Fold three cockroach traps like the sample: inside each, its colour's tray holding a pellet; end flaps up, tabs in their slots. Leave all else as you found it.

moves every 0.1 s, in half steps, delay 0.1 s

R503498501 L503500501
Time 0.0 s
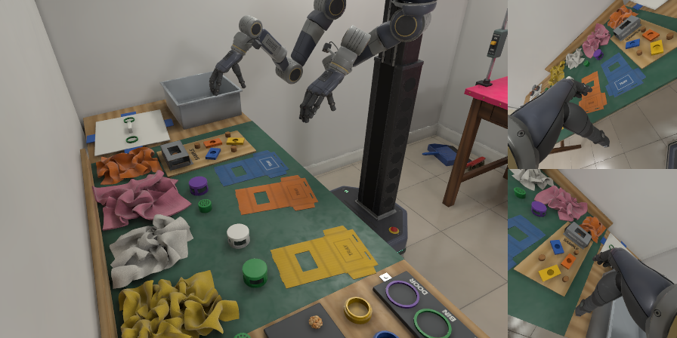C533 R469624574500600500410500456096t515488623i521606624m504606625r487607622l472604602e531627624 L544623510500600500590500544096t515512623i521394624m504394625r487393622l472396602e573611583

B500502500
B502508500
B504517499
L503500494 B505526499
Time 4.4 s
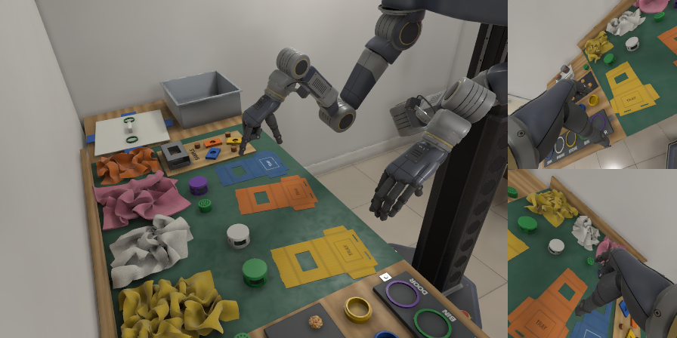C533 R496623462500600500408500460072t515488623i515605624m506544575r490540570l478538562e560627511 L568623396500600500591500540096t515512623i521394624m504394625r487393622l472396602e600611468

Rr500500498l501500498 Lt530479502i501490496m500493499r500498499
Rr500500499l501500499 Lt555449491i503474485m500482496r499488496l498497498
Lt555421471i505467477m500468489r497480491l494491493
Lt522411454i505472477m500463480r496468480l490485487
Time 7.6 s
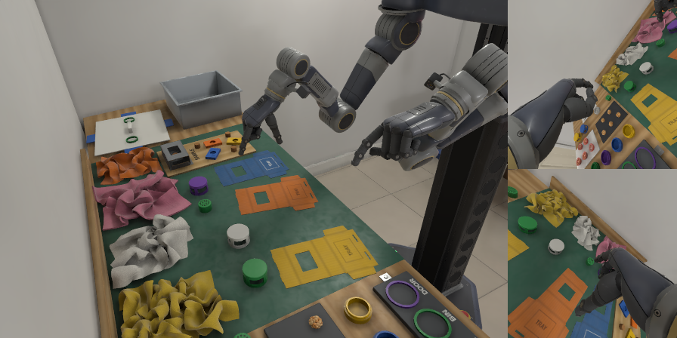C533 R497624462500600500408500460072t515488623i515605624m506544575r490540566l479539559e560627511 L557595387474593474596529506000t533422595i529390621m505460564r490463559l478462554e592618439

L491456512470520504500e510512446
L487454521467520508500e511512452
L486458531467522508500e512512453
L485466537468522505500e516510451
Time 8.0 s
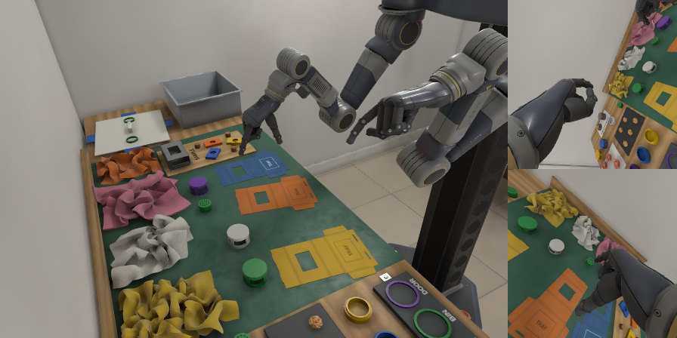C533 R497624462500600500408500460072t515488623i515605624m506544575r490540566l479539559e560627511 L554585390465584458594531483000t533422595i529390621m505460564r490463559l478462554e594621426

L487476540469522502500e518510452
L490488546469524499500e521510453
L493498551470526497500e524510454
L494510545477522493500e526508450
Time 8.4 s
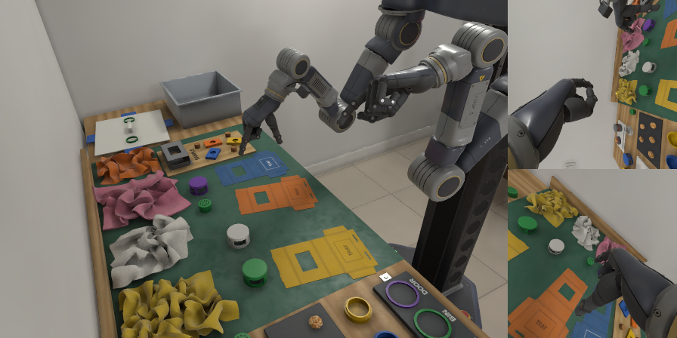C533 R497624462500600500408500460072t515488623i515605624m506544575r490540566l479539559e560627511 L551581399456572446589524460000t533422595i529390621m505460564r490463559l478462554e597623415

L494528522494510490500e537508441
L496546500511498487500e546510436
L499558491518490483500e551510437
L505566493519488482500e554508443
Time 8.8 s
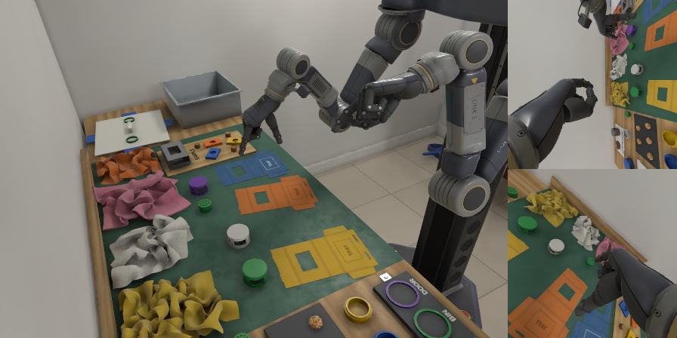C533 R497624462500600500408500460072t515488623i515605624m506544575r490540566l479539559e560627511 L550589402461575447588515456000t533422595i529390621m505460564r490463559l478462554e605624403

L509570495521488481500e558508449
L514574496523486480500e558506457
L520574495525484479500e558506464
L524574497525484479500e556506469
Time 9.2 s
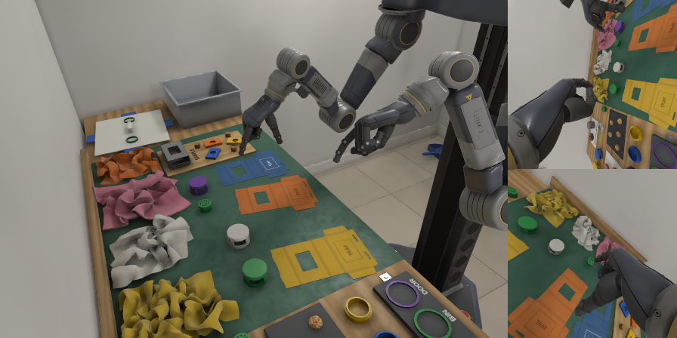C533 R497623462500600500408500460072t515488623i515605624m506544575r490540566l479539559e560627511 L552605401479587456594507467000t533422595i529390621m505460564r490463559l478462554e617626391

L528572500525484479500e555504475
L531570501525482479500e553504480
L530564503524482481500e549502485
L532558507522482482500e544502488
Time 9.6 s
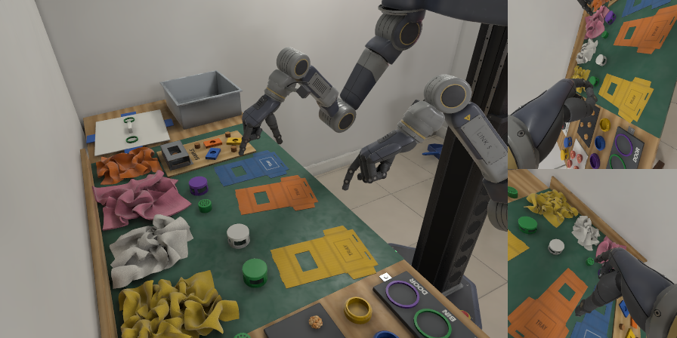C533 R497623462500600500408500460072t515488623i515605624m506544575r490540566l479539559e560627511 L559622402498596472598496480000t533422595i529390621m505460564r490463559l478462554e629627386

L532552507520482483500e539502491
L530546508519484484500e535500493
L527542510517486485500e530500496
L524534509515488486500e527500498
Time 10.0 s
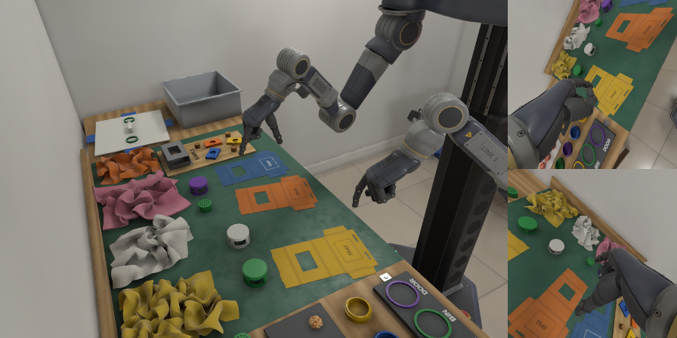C533 R497623462500600500408500460072t515488623i515605624m506544575r490540566l479539559e560627511 L566633404513598488599486492000t533422595i529390621m505460564r490463559l478462554e639628384

L521528508513490490500e521500500
L516522507509490492500e518500499
L513514506508492493500e511500498
L509508504505496497500e506500499
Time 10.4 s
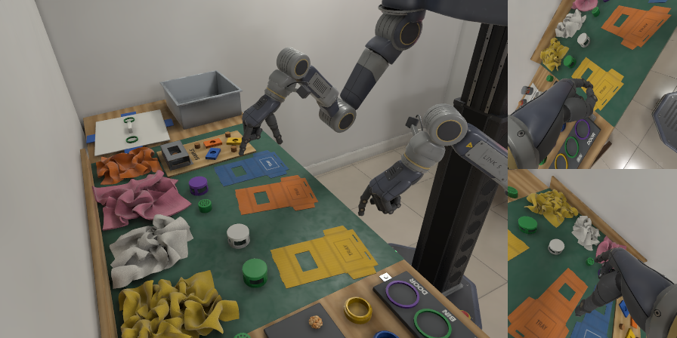C533 R497623462500600500408500460072t515488623i515605624m506544575r490540566l479539559e560627511 L570639405521598498598479498000t533422595i529390621m505460564r490463559l478462554e644628384

hold
hold
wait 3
L504500502
L504498502
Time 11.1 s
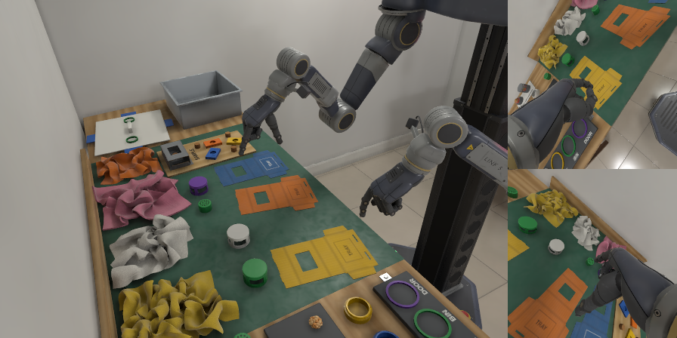C533 R497623462500600500408500460072t515488623i515605624m506544575r490540566l479539559e560627511 L571640406522597500597478499000t533422595i529390621m505460564r490463559l478462554e645628384

hold
hold
hold
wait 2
R522514487498484501500t500506502i500488502 L502520503
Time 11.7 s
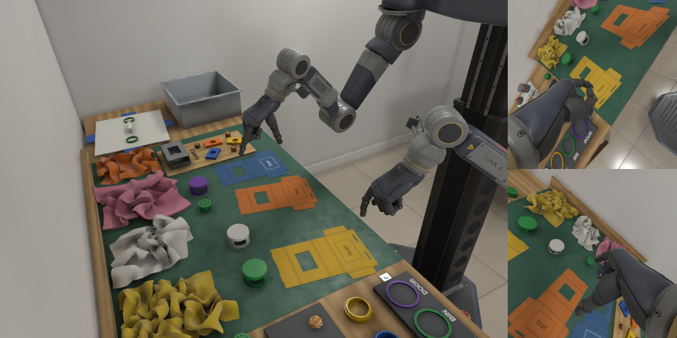C533 R497623462500600500408500460072t515488623i515605624m506544575r490540566l479539559e560627511 L571640406522598500598478499000t533422595i529390621m505460564r490463559l478462554e645628384

R543532470498468501500t500512501i500483498 L502542503
R560544460498456501500i500484496 L504550502
R569550452497446502500t500511499i500488488 L503550501
R574554448497440502500t500509495i501488485 L501550502499500498500
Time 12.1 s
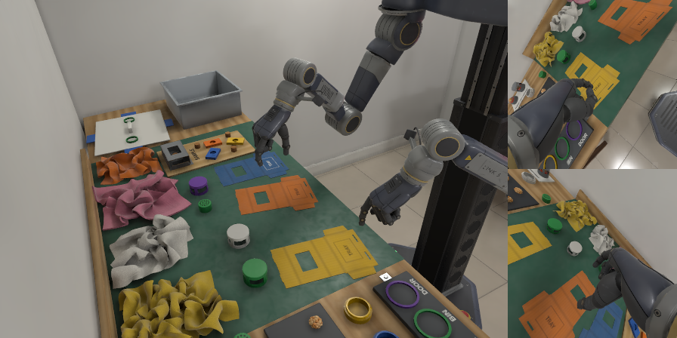C533 R506631455500600499422499437051t515499624i515587621m506544575r490540566l479539559e566631512 L571649406522597500597478499000t533422595i529390621m505460564r490463559l478462554e650632389

R574556448496440500500t500511489i501489488 L501546502
R572556449496442500500t500512484i501490494 L501528502
R571556451497442502500t501510486i501491498
R573554450497440502500t501511492i501495500
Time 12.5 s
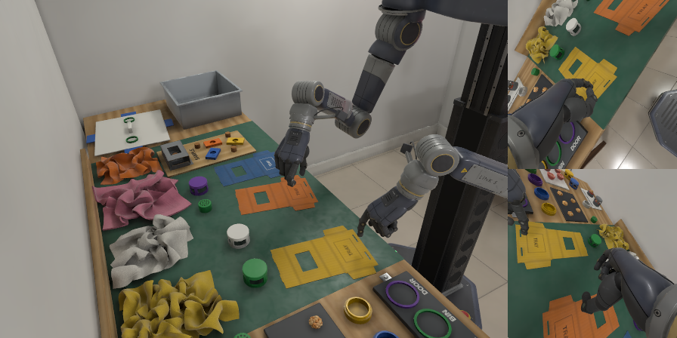C533 R522644443500600496458496409030t516514612i516573608m506544575r490540566l479539559e574636515 L571657406523597500597477499000t533422595i529390621m505460564r490463559l478462554e654634395

R573554450497440499500t501510497i501495500
R572556449497442499500t500505499
R568556451497444502500
R553552464497452502500
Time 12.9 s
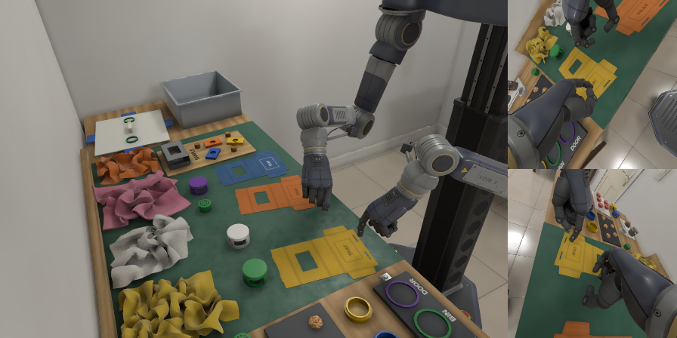C533 R538656431501600495502495400017t517524606i518567608m506544575r490540566l479539559e577637515 L571657406523597500597477499000t533422595i529390621m505460564r490463559l478462554e654634395

R533544478497462502500t501503500
R517526490498480501500
Rt501503500
Rt500500499i500498499m500500499
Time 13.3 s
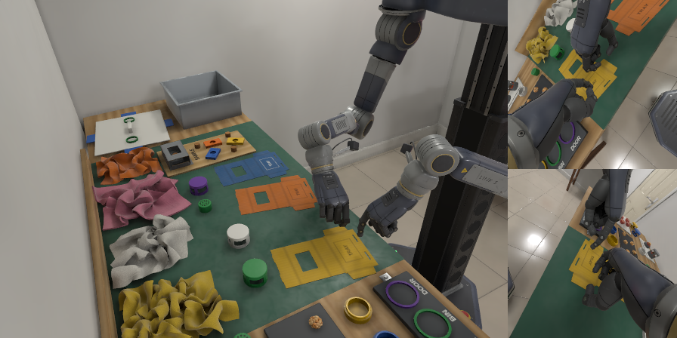C533 R544664426501600494525494403015t517526606i518567608m506544575r490540566l479539559e577636514 L571657406523597500597477499000t533422595i529390621m505460564r490463559l478462554e654634395

R499498503499500498500t500502499i501495498m500500497r500500498l500500498
Rt499500500i500499499m500500499r500500499l500500501
Rt500501501i499501501m500500501r500501500l500500501
Ri499503501r500500501
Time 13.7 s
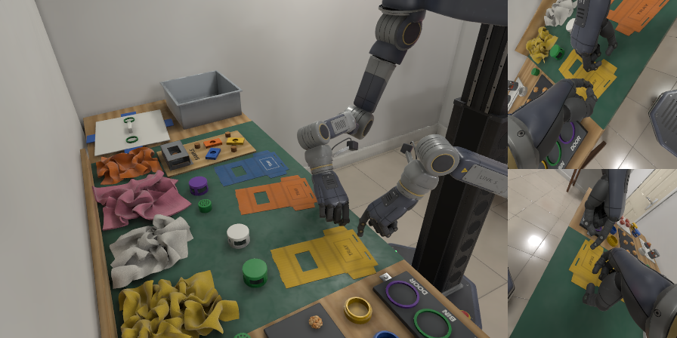C533 R544664426502600493525493403012t517527606i518564607m506544573r490540565l479539559e576636514 L571657406523597500597477499000t533422595i529390621m505460564r490463559l478462554e654634395

hold
R502498503
hold
R502498503
hold
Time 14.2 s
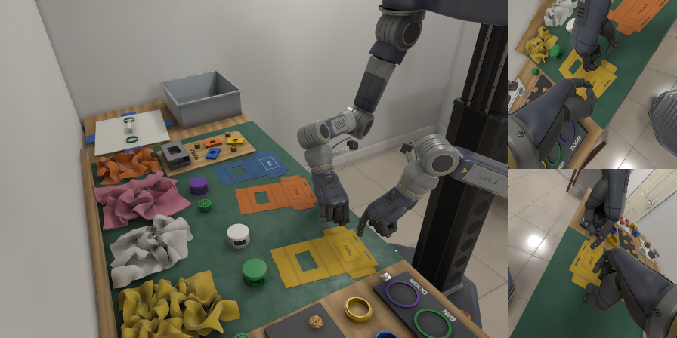C533 R544664427502600493525493403013t517527607i517567608m506544574r490540566l479539560e577636514 L571657406523597500597477499000t533422595i529390621m505460564r490463559l478462554e654634395

hold
L503518501e510500506
L503534501e518502515
L503540501e518506519
L501538502e516506516
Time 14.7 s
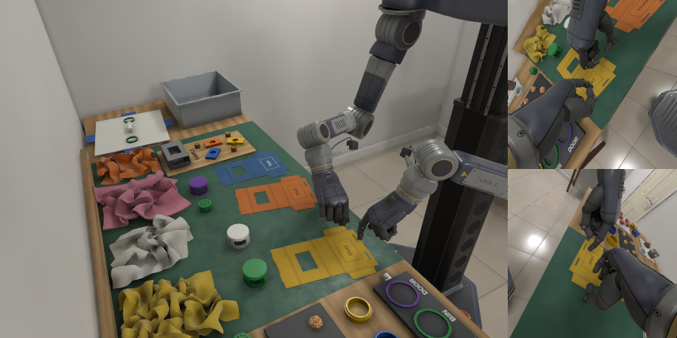C533 R544664427502600493525493403013t517527607i517567608m506544574r490540566l479539560e577636514 L571661406523597500597477499000t533422595i529390621m505460564r490463559l478462554e656634397

L503534501501498502500e514504512
L504528500
L506518499
L512518500
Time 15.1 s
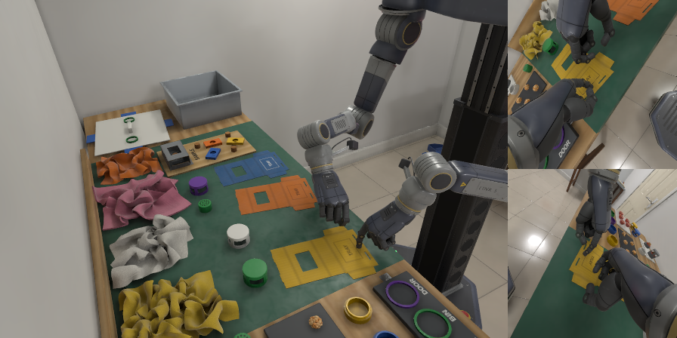C533 R544664427502600493525493403013t517527607i517567608m506544574r490540566l479539560e577636514 L571667406521598500598479500000t533422595i529390621m505460564r490463559l478462554e659635400

R501500509 L513516511
R505500520 L513514522
R508500533 L516514539i502504501
R510498541 L520512551
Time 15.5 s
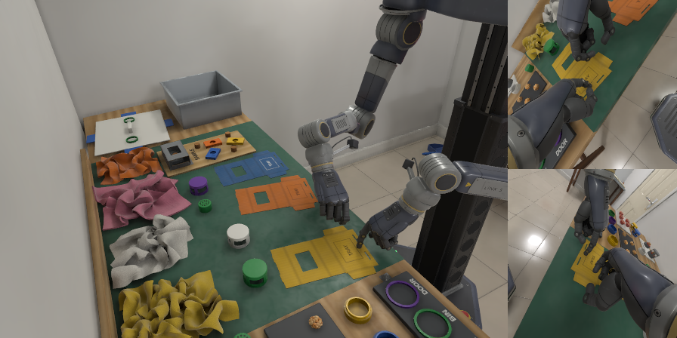C533 R545664429502600493525493403013t517527607i517567608m506544574r490540566l479539560e578637515 L573668407519598501598481500000t533422595i526386620m505460564r490463559l478462554e663635400

R511498538 L520510546i503507503
R509498527 L519510536i503507503e494496490
R504498514 L514510520i503507503e493496488
L509508507i502509504e490500494
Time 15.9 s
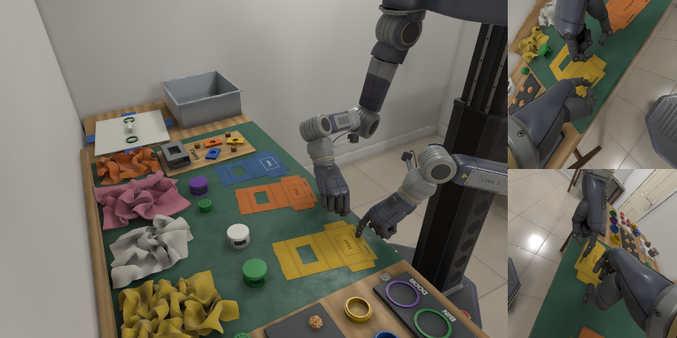C533 R547664436502600493524493403013t517527607i517567608m506544574r490540566l479539560e583639519 L575668416519598501598481500000t533422595i528383618m505460564r490463559l478462554e664634399

R500500500 L503496501i501510504e481502495
L498484501i499511505e474506499
L499476503i498512504e475508505
L502476503i498502501e482508508
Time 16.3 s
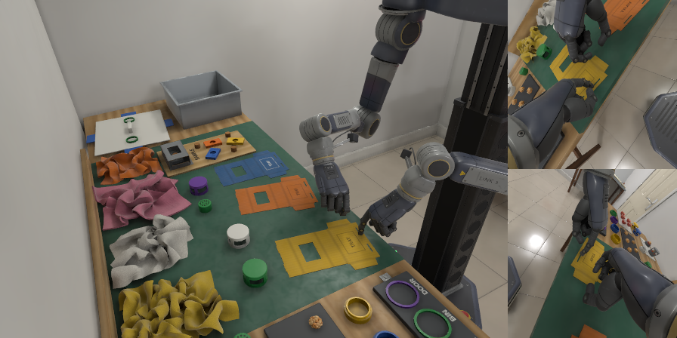C533 R547664436502600493524493403013t517527607i517567608m506544574r490540566l479539560e583639519 L575667417521598501598479500000t533422595i531392622m505460564r490463559l478462554e662634397

L504484502i499497499
Li500494498
Li500496498
hold
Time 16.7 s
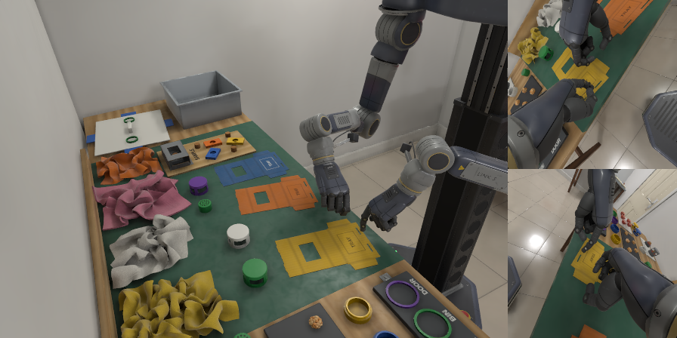C533 R547664437502600493525493403013t517527607i517567608m506544574r490540566l479539560e583639519 L576663417522597500597478500000t533422595i529392622m505460564r490463559l478462554e660635398

R500502500 L501502497
R504514495 L498508480500504500500
R506530490499502503500 L496516465500506500500
R506538487 L500522472
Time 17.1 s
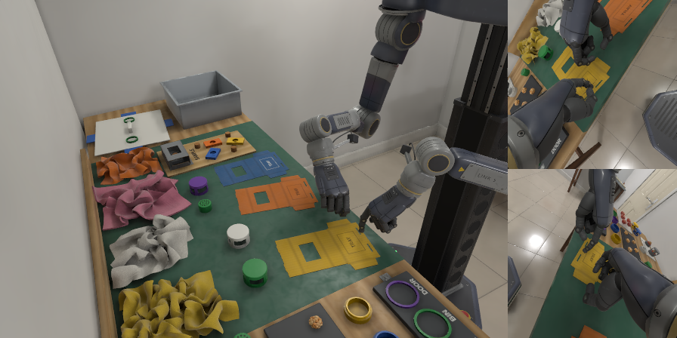C533 R547665436502600493525493403013t517527607i517567608m506544574r490540566l479539560e584639519 L575664415523597500597477498000t533422595i529391621m505460564r490463559l478462554e660635398

R506536487500502500500 L506526490
R505528493 L512528497
R502522499 L517536497498500497500
R500516500 L514536496i500500501
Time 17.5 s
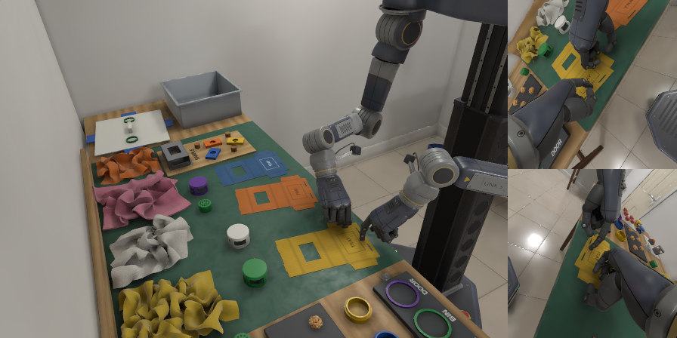C533 R548673433502600493523493403013t517527607i517567608m506544574r490540566l479539560e585639519 L575668412520598500598480497000t533422595i529389620m505460564r490463559l478462554e664633396

R499512498
Li500502502
Li500505502
Ri500500501 Li500505502
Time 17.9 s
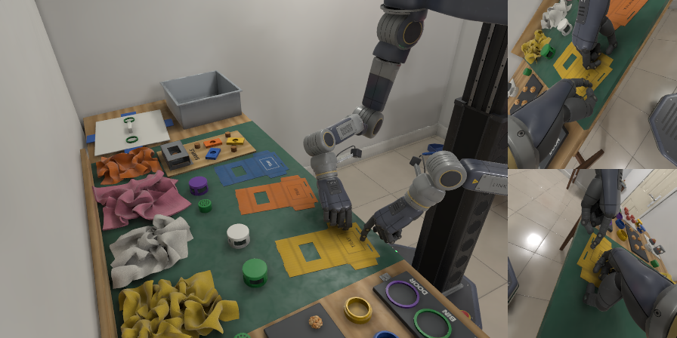C533 R548674433501600493523493403013t517528606i517566607m506544574r490540566l479539560e585640519 L576669412515599501599485497000t533422595i529386620m505460564r490463559l478462554e668631395

Li500505502
R498506497 Li500507503
R498506492 Li500508503
R500506488t500499501
R503506485500500500500i499502501 Li500508503
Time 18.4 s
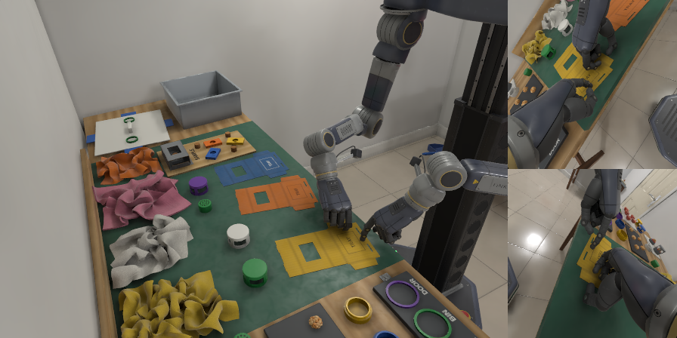C533 R548674433501600493523493403012t517528606i518565607m506544574r490540566l479539560e585640518 L576669412515599501599485497000t533422595i529387620m505460564r490463559l478462554e668631395

R503504482i499502501 Li500509503
R503504485
R503502489t499503500
R503500489t498504499i500499500 Li501509503
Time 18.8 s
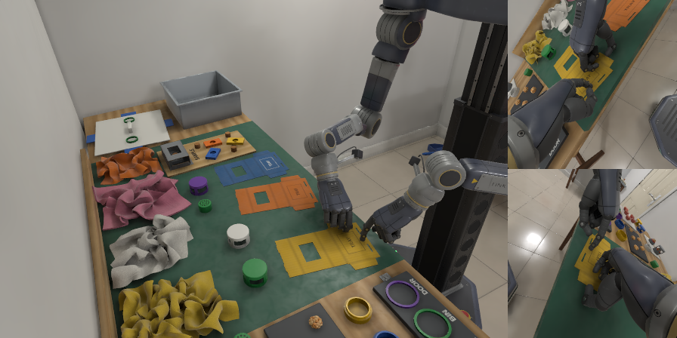C533 R548674431501600493523493403016t518524608i517567608m506544574r490540566l479539560e584639518 L576669412515599501599485497000t533422595i528389621m505460564r490463559l478462554e668631395

R503498489
R502496492t498506497i500499499
R502496492t499507497 Li501510503
R501492490
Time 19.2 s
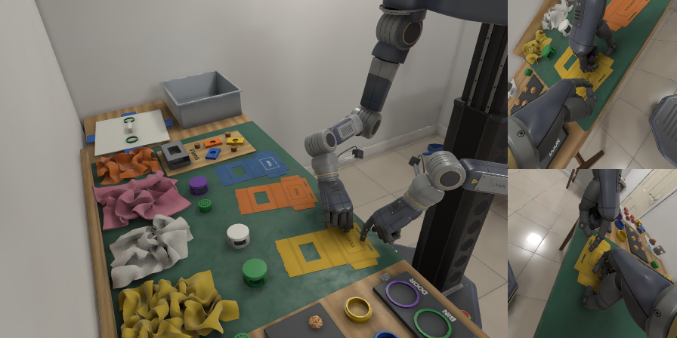C533 R548673431501600494523493403018t517522609i517567608m506544574r490540566l479539560e584639518 L576669412515599501599485497000t533422595i529389621m505460564r490463559l478462554e668631395

R502488487t499508496
R503488482t499509496 Li500510504
R505488474t499510495
R509494467t500511495
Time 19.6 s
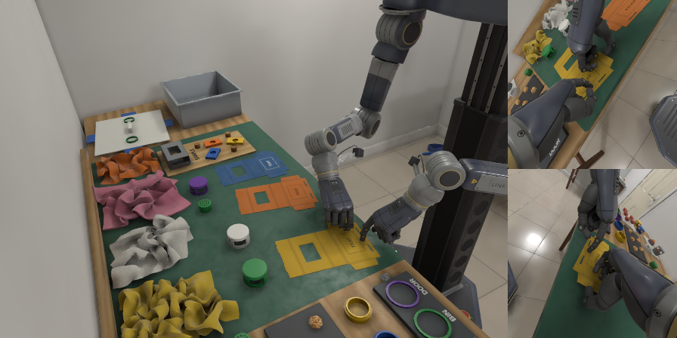C533 R548672430501600493523493403018t517522609i517567607m506544574r490540566l479539560e583639517 L576669412515599501599485497000t533422595i528389621m505460564r490463559l478462554e668631395

R512500465t501511495
R505508474t502504498 Li502510503
R501510486t501497501
R500512493t501495503
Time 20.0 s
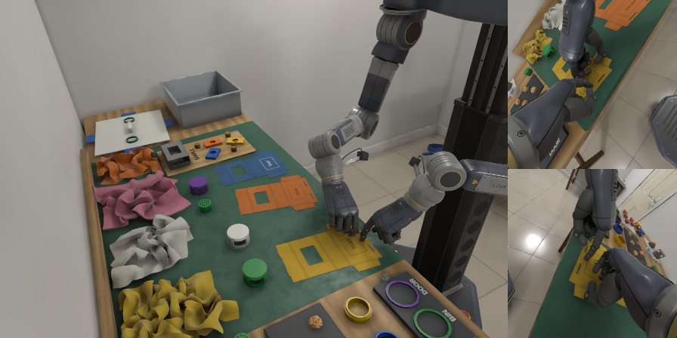C533 R550671424501600493523493403008t517532603i517567607m506544574r490540566l479539560e581638515 L576669411515599501599485497000t533422595i530388621m505460564r490463559l478462554e668631395

R500510496 Li499512504
R498496501 Li499513504
R499482505 L508526498
R497474506 L497506499i499514504
